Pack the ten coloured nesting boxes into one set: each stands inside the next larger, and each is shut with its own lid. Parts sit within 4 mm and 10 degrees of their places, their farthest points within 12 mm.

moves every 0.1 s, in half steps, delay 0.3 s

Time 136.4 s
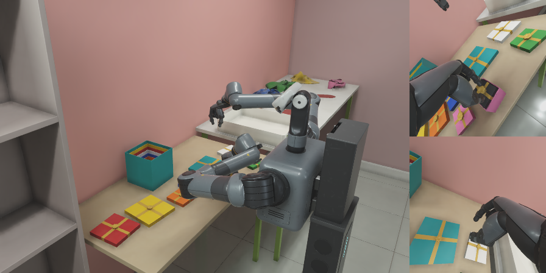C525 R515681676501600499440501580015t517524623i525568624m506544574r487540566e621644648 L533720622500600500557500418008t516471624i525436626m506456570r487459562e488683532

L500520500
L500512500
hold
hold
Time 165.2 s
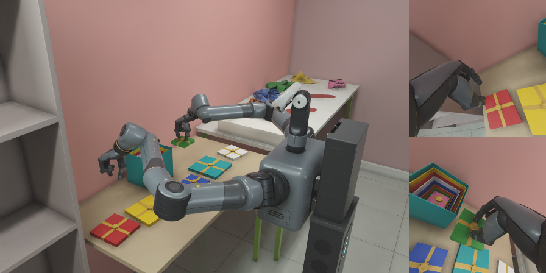C525 R471688648502600500427502568009t516529623i525565624m506544569r487541561e580654650 L414680545500600500594500466017t516477623i526431625m506456574r487460566e477647455

R400500468
R403518470501496503500
R420548476501496503500
R441572485502496501500
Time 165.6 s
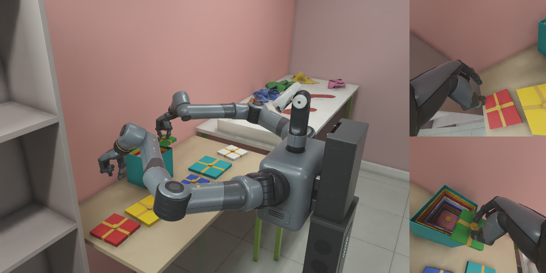C525 R449684641502600500424502565009t516529623i525565624m506544569r487541561e559653640 L414680545500600500594500466017t516477623i526431625m506456574r487460566e477647455

R470584495e479530477
R490578501
R500560504
R502544501499500502500
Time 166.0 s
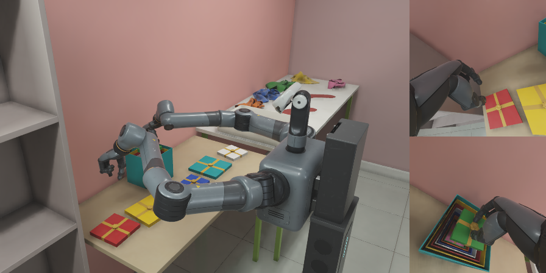C525 R433695636503600501422502562009t516529623i525565624m506544569r487541561e543656626 L414680545500600500594500466017t516477623i526431625m506456574r487460566e477647455

R502522501
R502508501
hold
hold
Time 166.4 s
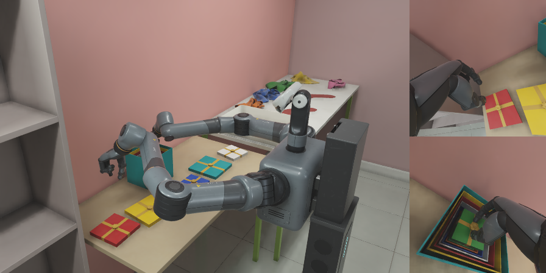C525 R433707636502600501422501562009t516529623i525565624m506544569r487541561e543662625 L414680545500600500594500466017t516477623i526431625m506456574r487460566e477647455

R500502500499500502500
R500506500499502502500
R502510501
R500512500
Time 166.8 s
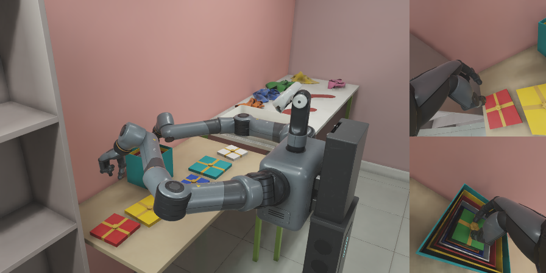C525 R433707636502600501422501563009t516529623i525565624m506544569r487541561e543662626 L415680545500600500594500466017t516477623i526431625m506456574r487460566e477647455

R500514500
R500512500
R502508501
hold
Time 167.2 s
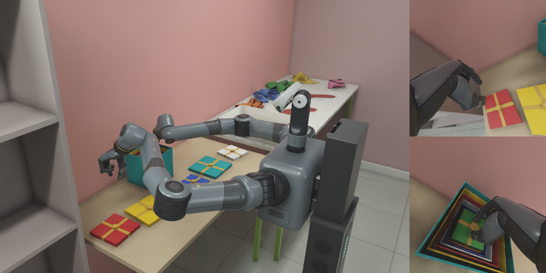C525 R433710636501600500422501563009t516529623i525565624m506544569r487541561e544663626 L414680545500600500594500466017t516477623i526431625m506456574r487460566e477647455

hold
R500498500
hold
R500500500502502501500
R500502500
R502506501500502500500
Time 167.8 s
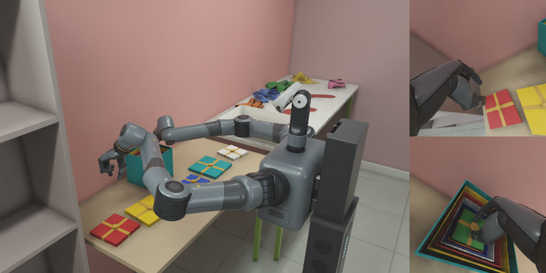C525 R433711636501600500423501563009t516529623i525565624m506544569r487541561e544664626 L414680545500600500594500466017t516477623i526431625m506456574r487460566e477647455

R500510500
R500516500
R500518500
R502518501
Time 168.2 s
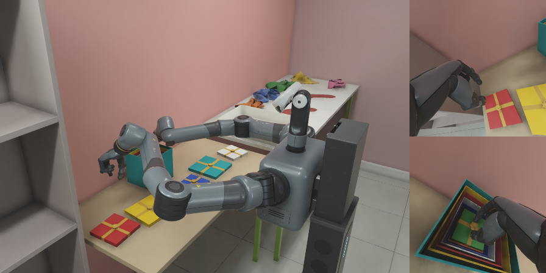C525 R433712637501600501423500564009t516529623i525565624m506544569r487541561e544665626 L414680545500600500594500466017t516477623i526431625m506456574r487460566e477647455

R500514500
hold
R501502498
hold
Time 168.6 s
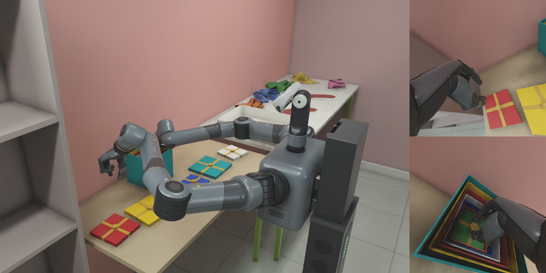C525 R433716637501600501423500564009t516529623i525565624m506544569r487541561e543666625 L414680545500600500594500466017t516477623i526431625m506456574r487460566e477647455

R500502500
Rt501502500i500497500
R500500500t500501500i500499500
R500498500t500499500i500501500
Rt500499500i500502500
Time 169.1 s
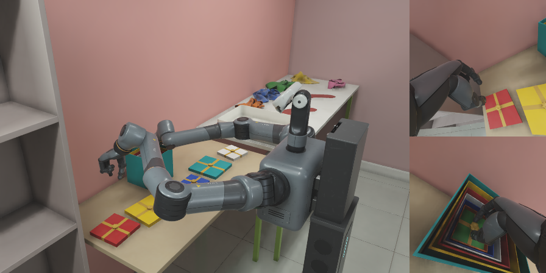C525 R433716637501600501423500564009t516529623i525565624m506544569r487541561e544667625 L415680545500600500594500466017t516477623i526431625m506456574r487460566e477647455

Rt500498500i500502500
Rt500498500i500502500
Rt500498500m500500501r500500501
R500498500t500498500i500501500m500500503r500499503
Rt501498500i500501500m500500504r500499504
Ri500501500m500500504
Rr500500502
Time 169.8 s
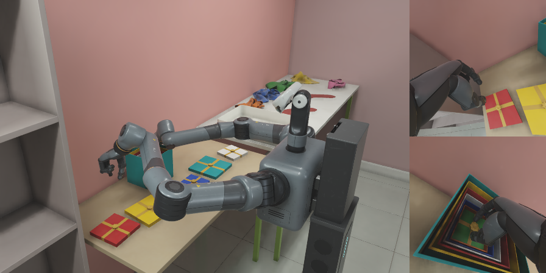C525 R433716637501600501423500564013t516526623i525568625m506544570r487541562e543667625 L414680545500600500594500466017t516477623i526431625m506456574r487460566e477647455

Rt500499500
Rm500500501r500500501
R500496500
R501480498
R504458498
R510432492e507468511
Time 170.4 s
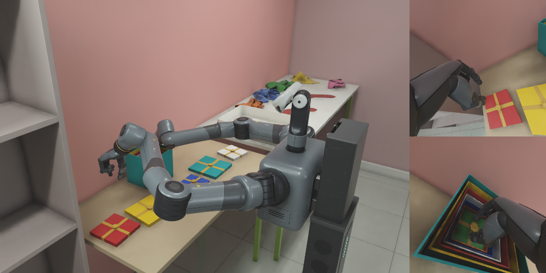C525 R433716637501600501423500564016t517524623i525569625m506544575r487540566e543667625 L414680545500600500594500466017t516477623i526431625m506456574r487460566e477647455

R518414483e513456517
R533414466e522456525
R550426451500502500500
R564452439
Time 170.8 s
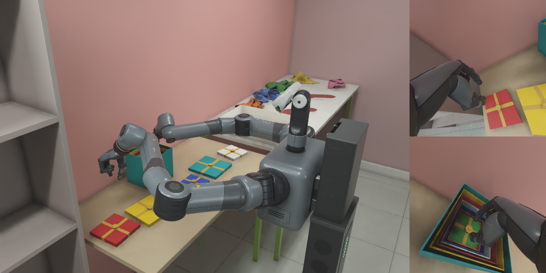C525 R434705635500600501423500564016t517524623i525569625m506544575r487540566e544663627 L414680545500600500594500466017t516477623i526431625m506456574r487460566e477647455

R574482431498504499500
R576506427
R574520426499504497500e527504521
R573534428
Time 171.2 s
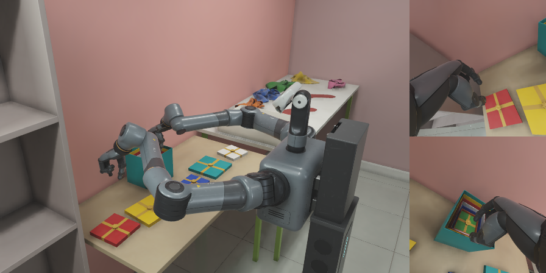C525 R445692624500600501424499565016t517524623i525569625m506544575r487540566e551656633 L415680545500600500594500466017t516477623i526431625m506456574r487460566e477647455

R570546430499502497500
R564562436498504499500
R557574443
R546586456499502497500
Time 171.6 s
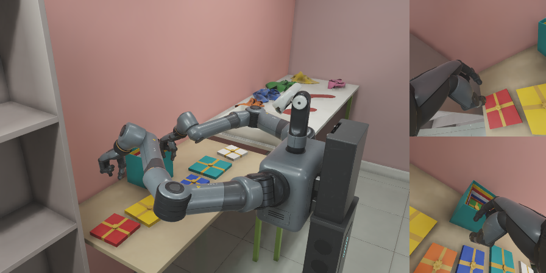C525 R461697608500600501426499567016t517524623i525569625m506544575r487540566e557657639 L414680545500600500594500466017t516477623i526431625m506456574r487460566e477648455

R536592466499502497500e502540497
R522588476e502534497
R513576487
R506560494
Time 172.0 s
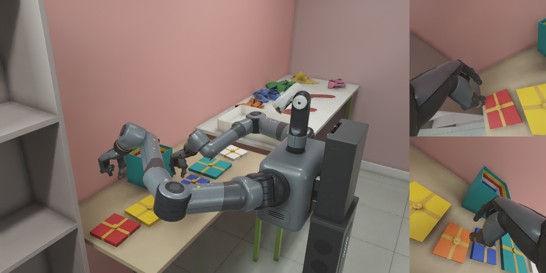C525 R472713598501600501427500569016t517524623i525569625m506544575r487540566e560665640 L415680545500600500594500466017t516477623i526431625m506456574r487460566e477648455

R501540498500502500500
R502520501
hold
R500500500
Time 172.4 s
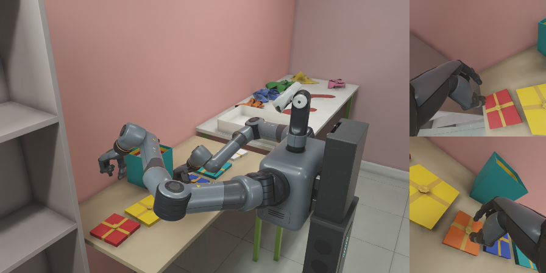C525 R475728595501600500428500569016t517524623i525569625m506544575r487540566e560672639 L414680545500600500594500466017t516477623i526431625m506456574r487460566e477647455

hold
hold
R500504500
R500510500
R500514500
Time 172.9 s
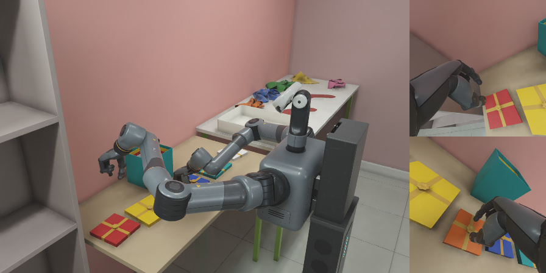C525 R475729595501600500428500570016t517524623i525569625m506544575r487540566e560674639 L414680545500600500594500466017t516477623i526431625m506456574r487460566e477647455

R500516500
R500516500
R500512500
R500506500
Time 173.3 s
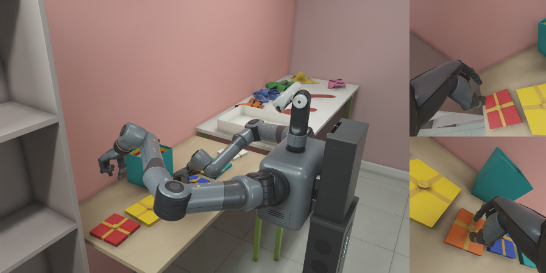C525 R475732595501600500428500569016t517524623i525569625m506544575r487540566e560675639 L414680545500600500594500466017t516477623i526431625m506456574r487460566e477647455

hold
hold
Rt500504500i500496500
hold
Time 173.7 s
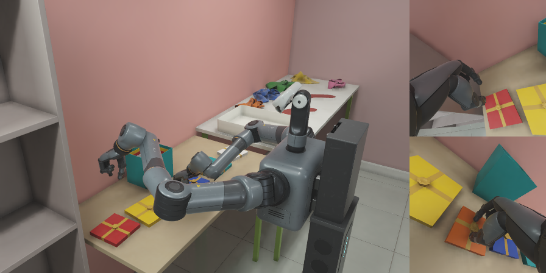C525 R474734595501600500428500569016t517524623i525569625m506544575r487540566e560676639 L414680545500600500594500466017t516477623i526431625m506456574r487460566e477647455

Rt500504500i500496500
Rt500499500i499496500
Ri499496500
Rt500498500i499495500
Ri499495500
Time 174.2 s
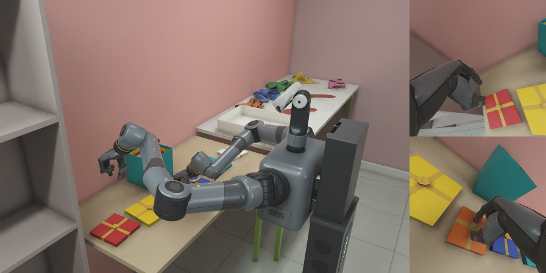C525 R475734595501600500428500569011t517527623i525565625m506544575r487540566e560676639 L414680545500600500594500466017t516477623i526431625m506456574r487460566e477647455

Ri500497500
Rt501506500i500497499m500500499r500500499
Rt501506499m500500497r500500497
Rt501507499i500496499
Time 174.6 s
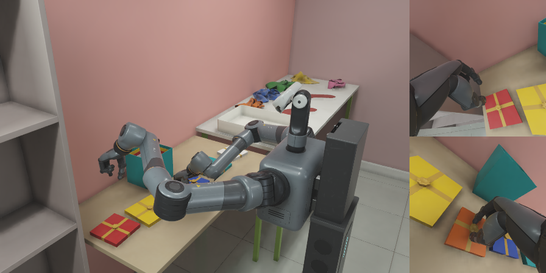C525 R474734595501600500428500569012t516524623i525561625m506544575r487540566e560676639 L415680545500600500594500466017t516477623i526431625m506456574r487460566e477647455

Rm500500497r500500497
Rm500500497r500501498
Rr500501498
hold
hold
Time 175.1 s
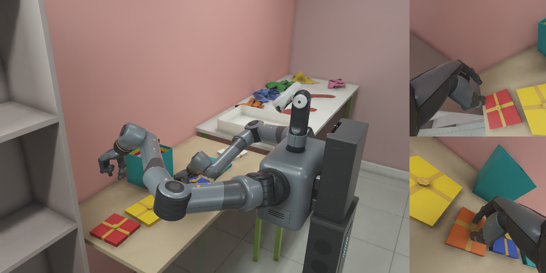C525 R475734595501600500428500569010t516526623i525561625m506544572r487540563e560676639 L415680545500600500594500466017t516477623i526431625m506456574r487460566e477647455

R500494500
R500486500
R500476500
R502470501e500480504
R502480501
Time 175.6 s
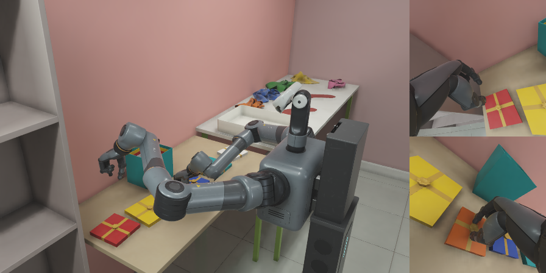C525 R475733595501600500428500569010t516526624i525561625m506544569r487541561e560676639 L414680545500600500594500466017t516477623i526431625m506456574r487460566e477647455

R500492500
hold
hold
R501480498
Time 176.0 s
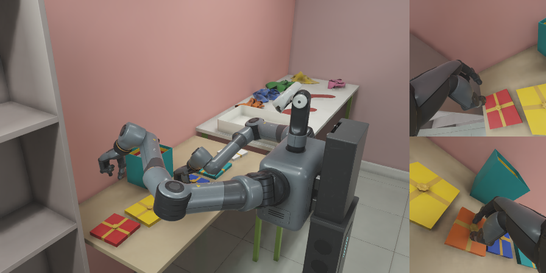C525 R475728595501600500428500570010t516526624i525561626m506544569r487541561e560673639 L415680545500600500594500466017t516477623i526431625m506456574r487460566e477647455

R500456500
R495430504
R492412509
R483402515500498500500e496452502
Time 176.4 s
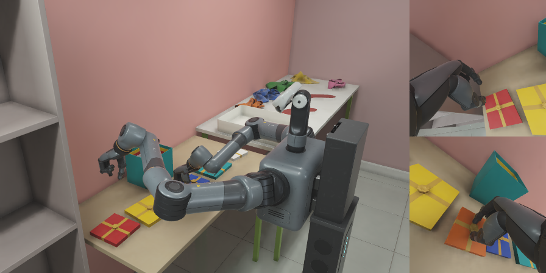C525 R475726595501600500428500569010t516526624i525561626m506544569r487541561e560672639 L414680545500600500594500466017t516477623i526431625m506456574r487460566e477647455

R475402525500496500500e496446502
R462410538
R451422548500496500500
R439434556
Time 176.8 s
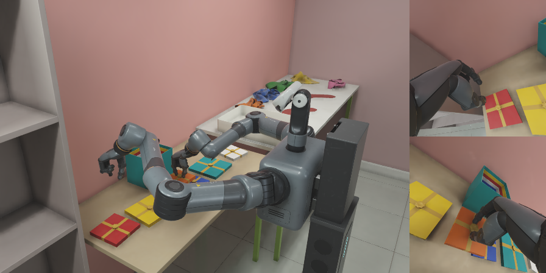C525 R472707597501600500427500569010t516526624i525561626m506544569r487541561e559665640 L414679545500600500594500466017t516477623i526431625m506456574r487460566e477647455

R434450565502496501500
R429466569502496501500
R426478574501496503500e477488481
R423490574501496503500e469492474
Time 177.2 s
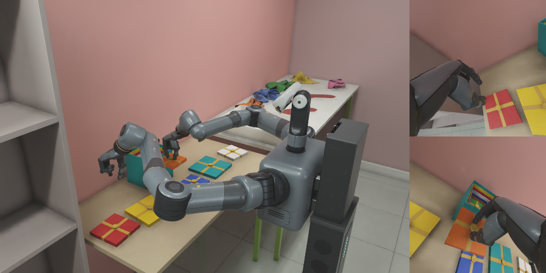C525 R461691608501600500426501567010t516526624i525561626m506544569r487541561e558657639 L414680545500600500594500466017t516477623i526431625m506456574r487460566e477647455

R426504574e464498468
R429526569e464508463
R436544561
R454558544
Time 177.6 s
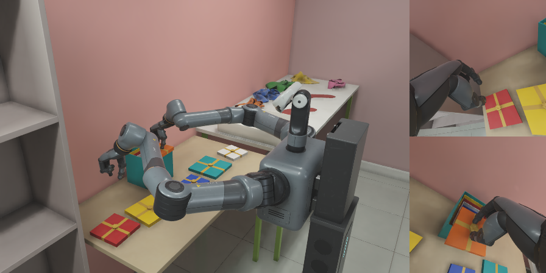C525 R445687624501600500424500565010t516526624i525561626m506544569r487541561e552654634 L415680545500600500594500466017t516477623i526431625m506456574r487460566e477647455

R473564528
R489558514
R496542507502498501500
R499524502
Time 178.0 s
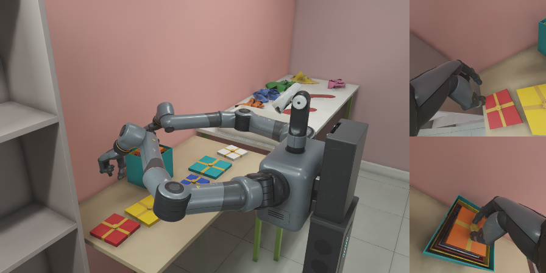C525 R433696635501600500424500565010t516526624i525561626m506544569r487541561e544657626 L414680545500600500594500466017t516477623i526431625m506456574r487460566e477648455

hold
R501500498
hold
hold
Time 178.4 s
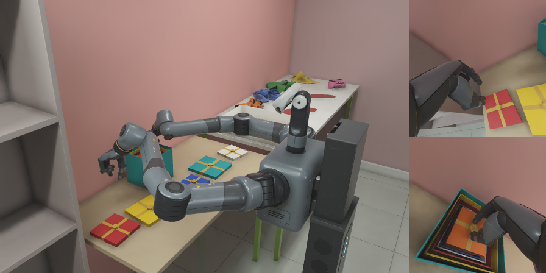C525 R432704637500600501423500564010t516526624i525561626m506544569r487541561e543661625 L414680545500600500594500466017t516477623i526431625m506456574r487460566e477648455

R500504500501502503500
R501508498
R503510499499500502500
R502512501
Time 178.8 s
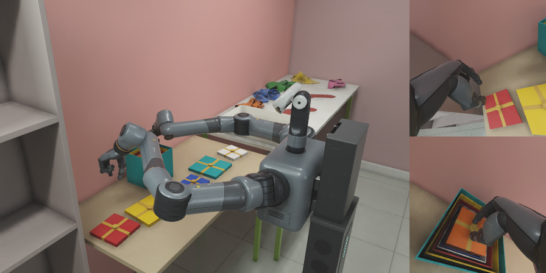C525 R432704637500600501423499564010t516526624i525561626m506544569r487541561e543661625 L414680545500600500594500466017t516477623i526431625m506456574r487460566e477648455

R500512500
R498512499
hold
hold
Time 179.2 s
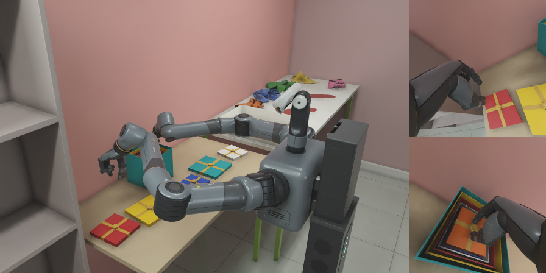C525 R433706637499600501423498564010t516526624i525561626m506544569r487541561e544663626 L415680545500600500594500466017t516477623i526431625m506456574r487460566e477648455

hold
R502500501
R502502501
R502506501
R501510498
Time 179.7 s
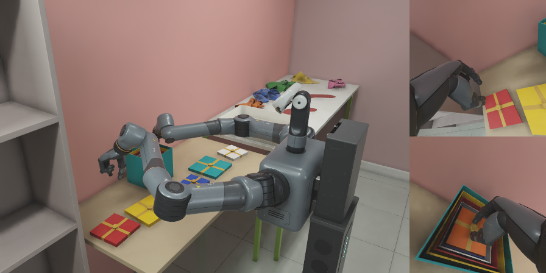C525 R432708637499600501423498564010t516526624i525561626m506544569r487541561e543664626 L414680545500600500594500466017t516477623i526431625m506456574r487460566e477648455

R501516498
R500520500
R500518500
R500512500
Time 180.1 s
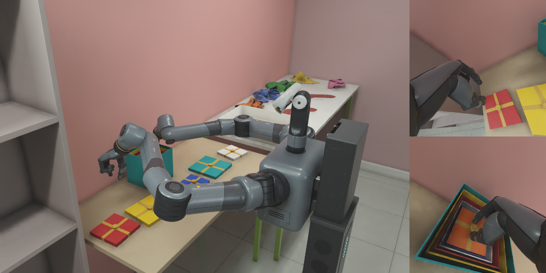C525 R432709637499600501423498564010t516526624i525561626m506544569r487541561e544664626 L414680545500600500594500466017t516477623i526431625m506456574r487460566e477648455

R500506500
hold
hold
hold
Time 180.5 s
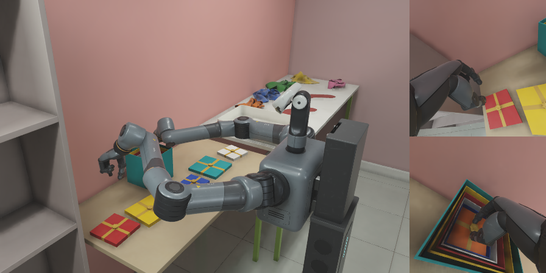C525 R432713637499600501423498564010t516526624i525561626m506544569r487541561e544666626 L414680545500600500594500466017t516477623i526431625m506456574r487460566e477648455

R502500501t500502500i500497499
R502498501t500500501i500500501
Rt500499500i500501500
Rt500498500i500502500
Rt500498499i500502499
Rt500497500i500503500
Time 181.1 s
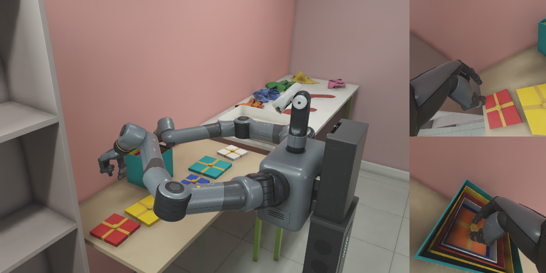C525 R433712637499600501423499564011t516525624i525562626m506544569r487541561e544666626 L414680545500600500594500466017t516477623i526431625m506456574r487460566e477648455

Rt501497500i501507500m500500502r500499502
Rt501499500m500500504r500499504
Rt500501500i500504499m500500504
Rt500502500i500501499m500500503r500500503
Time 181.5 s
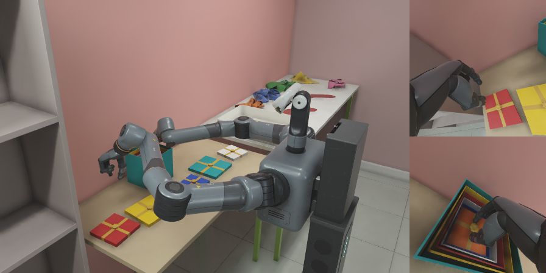C525 R433712637499600501423499564015t516522624i525565626m506544569r487541561e544666626 L414680545500600500594500466017t516477623i526431625m506456574r487460566e477648455

hold
Rm500500501
R500496500
R501480498e499484502
R506460499
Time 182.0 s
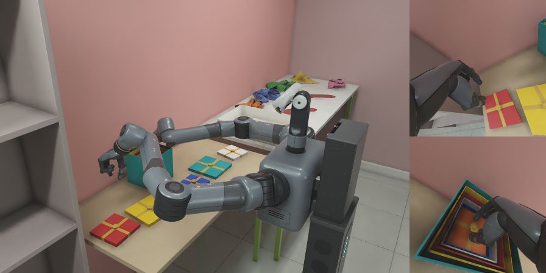C525 R433712637499600501423498564017t517523624i526570625m506544574r487540566e544666626 L414680545500600500594500466017t516477623i526431625m506456574r487460566e477648455

R519438496
R535428493
R557432488
R579448483499500497500e559476553 Le500500500
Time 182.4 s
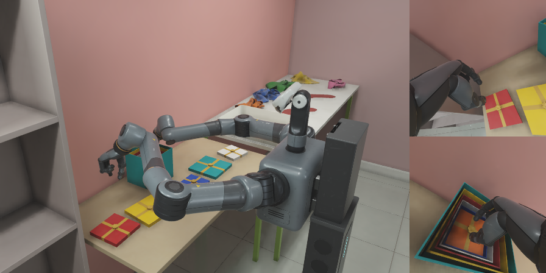C525 R433708637499600501423498564017t517523624i526570625m506544575r487540566e544663627 L414680545500600500594500466017t516477623i526431625m506456574r487460566e477647455

R592468482e572484559
R597486480e577494555
R601504478e578502549
R601518478e578504542
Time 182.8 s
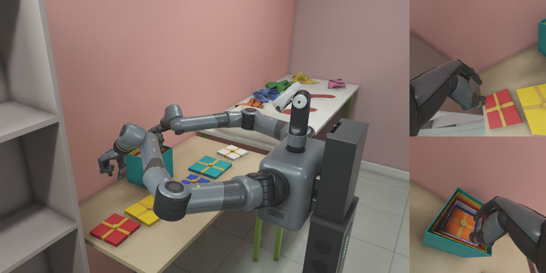C525 R444695634499600501423498564017t517523624i526570625m506544575r487540566e553658636 L414680545500600500594500466017t516477623i526431625m506456574r487460566e477647455

R595530479e575508535
R590544481498500496500e568510526
R579562483
R565578486
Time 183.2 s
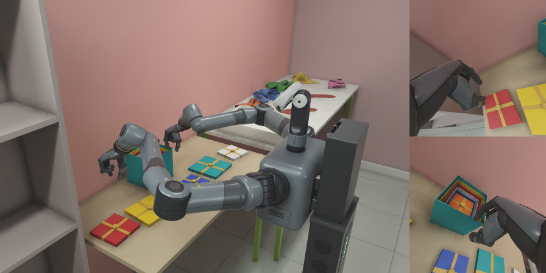C525 R465694629499600501424498564017t517523624i526570625m506544575r487540566e570658646 L414680545500600500594500466017t516477623i526431625m506456574r487460566e477647455

R549590490
R535592493499500497500
R520584494
R510572495e507526500
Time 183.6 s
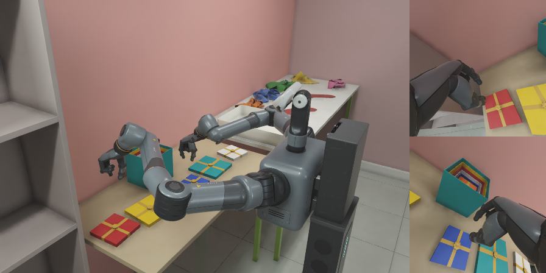C525 R482707625500600500423500564017t517523624i526570625m506544575r487540566e583661651 L415680545500600500594500466017t516477623i526431625m506456574r487460566e477647455

R504554498e501518498
R502538501e503514499
R502520501
hold
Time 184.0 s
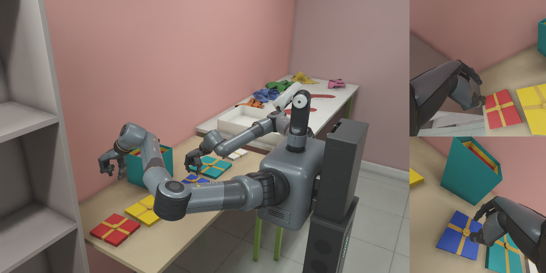C525 R487724624501600500423501564017t517523624i526570625m506544575r487540566e587669651 L415680545500600500594500466017t516477623i526431625m506456574r487460566e477647455

hold
hold
R500504500
R499510502
